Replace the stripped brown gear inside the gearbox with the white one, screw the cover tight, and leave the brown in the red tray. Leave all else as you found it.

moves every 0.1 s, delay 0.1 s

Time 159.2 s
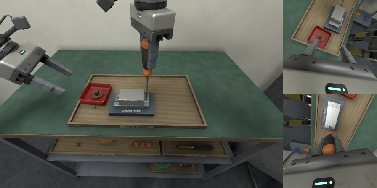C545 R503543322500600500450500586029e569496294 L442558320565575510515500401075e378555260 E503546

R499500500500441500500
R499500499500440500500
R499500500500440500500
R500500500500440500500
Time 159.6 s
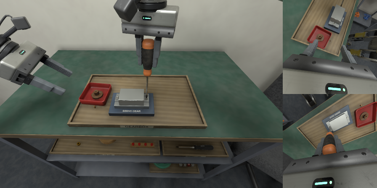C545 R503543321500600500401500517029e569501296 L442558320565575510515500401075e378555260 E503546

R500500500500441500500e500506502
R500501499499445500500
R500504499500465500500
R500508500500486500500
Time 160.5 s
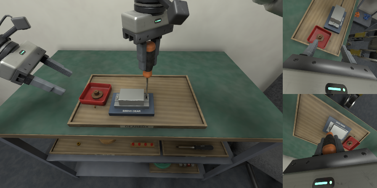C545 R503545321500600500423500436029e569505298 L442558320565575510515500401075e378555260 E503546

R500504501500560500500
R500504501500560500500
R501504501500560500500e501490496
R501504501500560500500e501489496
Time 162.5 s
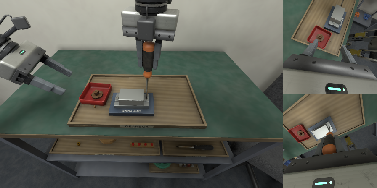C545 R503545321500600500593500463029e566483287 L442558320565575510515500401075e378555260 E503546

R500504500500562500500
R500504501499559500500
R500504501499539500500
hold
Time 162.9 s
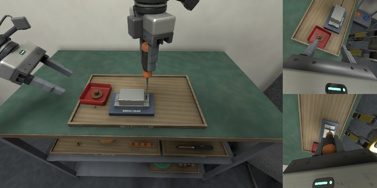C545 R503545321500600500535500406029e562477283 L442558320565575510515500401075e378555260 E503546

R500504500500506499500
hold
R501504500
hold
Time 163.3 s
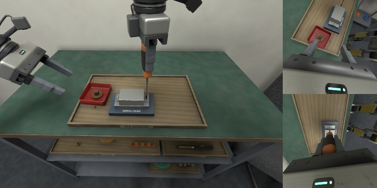C545 R503545321500600500522500402029e561476282 L442558320565575510515500401075e379555260 E503546

hold
R501501500
R501496500
R501495500499485500500
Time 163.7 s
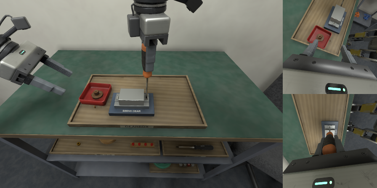C545 R503545321500600500521500402029e562475282 L442558320565575510515500401075e378555260 E503546

R501495500500463500500
R500498500500449500500
R500499500500446500500
R500500500500445500500e507512508
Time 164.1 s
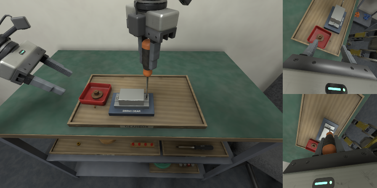C545 R503543321500600500569500428029e564479284 L442558320565575510515500401075e378555260 E503546

R501500500500445500500
R501500500500445500500
R501500501500445500500
R500500500500445500500
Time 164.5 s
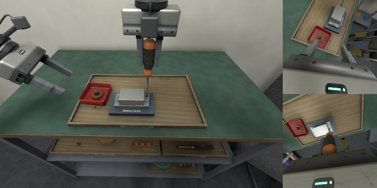C545 R503543321500600500599500510029e568486289 L442558320565575510515500401075e378555260 E503546

R500500500499446500500
R500500500499445500500e502510506
R500500501500445500500
R500500501500445500500
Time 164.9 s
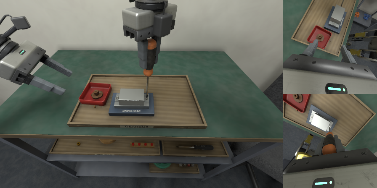C545 R503543321500600500569500572029e569490291 L442558320565575510515500401075e378555260 E503546

R500500501500445500500
R500500501500445500500
R499500500500446500500
R500503500500461500500
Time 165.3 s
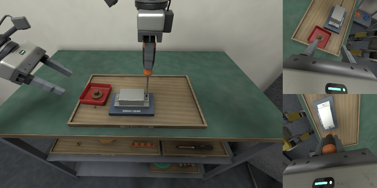C545 R503543322500600500496500600029e569495294 L442558320565575510515500401075e378555260 E503546

R500507500500483500500e501503501
R500507500500508500500
R500504500500529500500
R500504500500528500500
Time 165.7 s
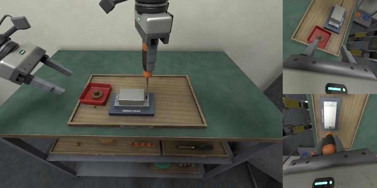C545 R503545322500600500488500599029e570496294 L442558320565575510515500401075e378555260 E503546

R500504500500516500500
R500504501500507500500
hold
hold
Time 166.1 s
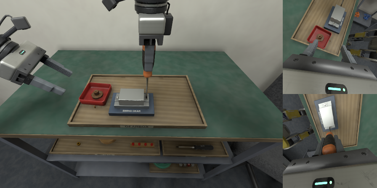C545 R503545322500600500501500600029e569495294 L442558320565575510515500401075e378555260 E503546

hold
hold
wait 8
R500504500500495500500
R500504500500490500500
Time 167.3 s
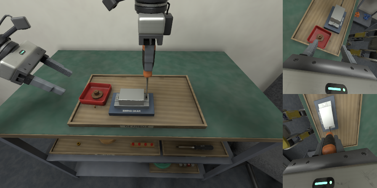C545 R503545322500600500501500600029e569496294 L442558320565575510515500401075e378555260 E503546

R500503500500492500500
R500501501
R500495501
R500488500500498500500
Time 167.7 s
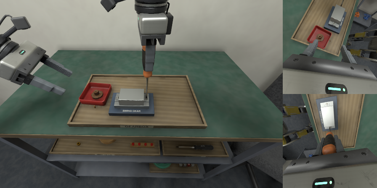C545 R503545322500600500492500600029e570496294 L442558320565575510515500401075e378555260 E503546

R500477500500488500500
R499473500500478500500
R497481500500474500500
R493492500500473500500
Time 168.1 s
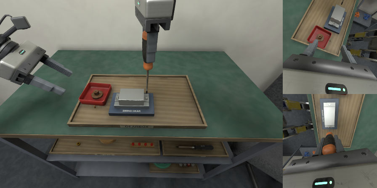C545 R503537322500600500475500597029e568494293 L442558320565575510515500401075e378555260 E503546

R488497500500472500500
R482498501500472500500
R477498501500473500500e478500503
R474498501500473500500
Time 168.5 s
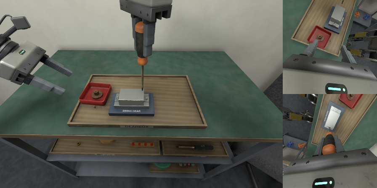C545 R497534322500600500435500576029e561495295 L442558320565575510515500401075e378555260 E503546

R472498500500473500500
R471501500500472500500
R472502501500472500500
R475503501500473500500
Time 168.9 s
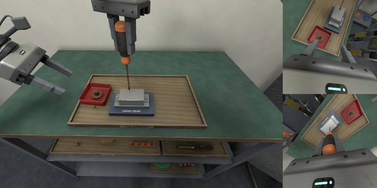C545 R485534322501600500410501544029e548496296 L442558320565575510515500401075e378555260 E503546

R480503500500473501500
R485503500500472501500
R492504500500472500500
R496506500500473500500
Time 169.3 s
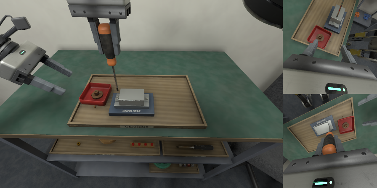C545 R478535322500600500401500510029e542498296 L442558320565575510515500401075e378555260 E503546

R499509500500473500500
R500511500500475500500
R500508500500484500500
hold
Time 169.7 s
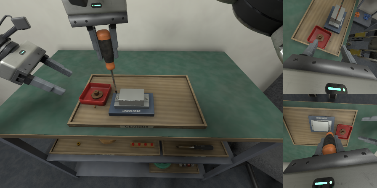C545 R477539322500600500404500471029e542501297 L442558320565575510515500401075e378555259 E503546

R500500500500499500500
hold
R500500500
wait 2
R501502500500521500500
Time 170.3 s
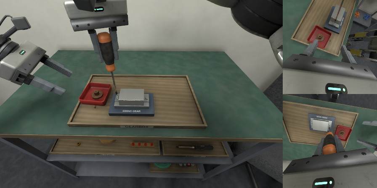C545 R477540322500600500406500466029e542502297 L442558320565575510515500401075e378555260 E503546

R501505500500542500500
R501506500500550500500
R500506500501547500500
R500506500501530500500
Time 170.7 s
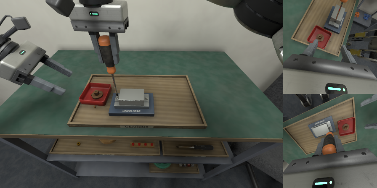C545 R477542322500600500402500522029e543501297 L442558320565575510515500401075e378555260 E503546

R500506499500512500500
R500506500e502498499
R500505500500502500500e501500500
R500505500500514500500e502500500
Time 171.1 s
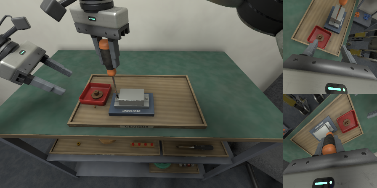C545 R477544322500600500409500541029e544501297 L442558320565575510515500401075e378555260 E503546

R500505500500529500500
R501505500500543500500
R500505500500552500500
R500505500499557500500
